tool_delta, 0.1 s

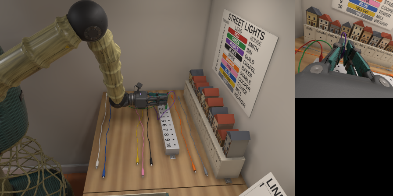R 90 594 884, 99 4 9, 9 -2 -100, 9. Base. Camera 718, 1 55 83, 100 -1 0

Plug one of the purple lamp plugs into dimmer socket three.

R483497510497503503491 B500500500
